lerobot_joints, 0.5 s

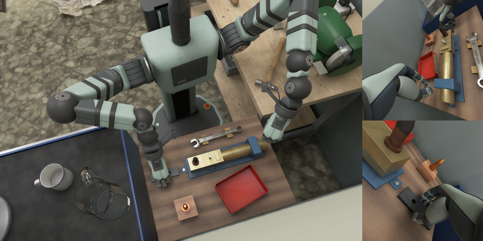R joints 140 49 51 137 67 16 -3, 435 -225 12, 1 -1 -100, 100 -9 1, 28, tips 12 18 104, 17 59 105, 4 59 105, -11 59 102. L joints 163 30 24 113 12 -31 -49, 471 136 139, -1 0 -100, -65 76 1, 5, tips 13 -27 104, 13 -52 105, 6 -38 52, -8 -36 47. Torso joints 639. Base. Camera 664 -186 937, -40 9 -91, 35 93 -6
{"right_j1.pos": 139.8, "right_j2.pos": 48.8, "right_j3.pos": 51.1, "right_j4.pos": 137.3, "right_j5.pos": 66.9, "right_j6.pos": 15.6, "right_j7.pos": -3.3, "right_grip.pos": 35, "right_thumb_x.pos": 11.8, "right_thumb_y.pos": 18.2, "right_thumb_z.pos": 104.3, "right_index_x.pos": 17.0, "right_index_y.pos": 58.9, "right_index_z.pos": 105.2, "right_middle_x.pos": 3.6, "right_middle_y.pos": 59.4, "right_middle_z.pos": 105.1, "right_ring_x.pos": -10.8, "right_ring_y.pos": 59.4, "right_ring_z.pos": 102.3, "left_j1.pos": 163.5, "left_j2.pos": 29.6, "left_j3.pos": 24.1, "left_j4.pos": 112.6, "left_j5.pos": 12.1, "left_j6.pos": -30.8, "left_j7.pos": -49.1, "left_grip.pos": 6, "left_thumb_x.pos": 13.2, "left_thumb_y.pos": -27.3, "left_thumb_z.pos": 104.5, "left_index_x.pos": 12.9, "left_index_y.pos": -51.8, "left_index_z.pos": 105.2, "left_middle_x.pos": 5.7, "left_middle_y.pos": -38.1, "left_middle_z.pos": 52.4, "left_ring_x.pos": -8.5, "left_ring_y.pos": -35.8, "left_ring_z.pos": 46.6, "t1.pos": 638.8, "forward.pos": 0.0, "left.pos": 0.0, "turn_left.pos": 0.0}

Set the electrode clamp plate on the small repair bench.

{"right_j1.pos": 139.8, "right_j2.pos": 49.0, "right_j3.pos": 51.0, "right_j4.pos": 137.4, "right_j5.pos": 66.9, "right_j6.pos": 15.6, "right_j7.pos": -3.5, "right_grip.pos": 41, "right_thumb_x.pos": 12.4, "right_thumb_y.pos": 15.4, "right_thumb_z.pos": 104.4, "right_index_x.pos": 17.0, "right_index_y.pos": 62.4, "right_index_z.pos": 105.3, "right_middle_x.pos": 3.5, "right_middle_y.pos": 61.6, "right_middle_z.pos": 105.3, "right_ring_x.pos": -10.9, "right_ring_y.pos": 61.8, "right_ring_z.pos": 102.5, "left_j1.pos": 163.4, "left_j2.pos": 29.6, "left_j3.pos": 24.1, "left_j4.pos": 112.5, "left_j5.pos": 12.0, "left_j6.pos": -30.8, "left_j7.pos": -49.1, "left_grip.pos": 0, "left_thumb_x.pos": 14.4, "left_thumb_y.pos": -38.5, "left_thumb_z.pos": 101.3, "left_index_x.pos": 15.0, "left_index_y.pos": -40.7, "left_index_z.pos": 102.2, "left_middle_x.pos": 5.6, "left_middle_y.pos": -38.2, "left_middle_z.pos": 52.3, "left_ring_x.pos": -8.5, "left_ring_y.pos": -35.9, "left_ring_z.pos": 46.5, "t1.pos": 638.8, "forward.pos": 0.0, "left.pos": -0.1, "turn_left.pos": 0.0}
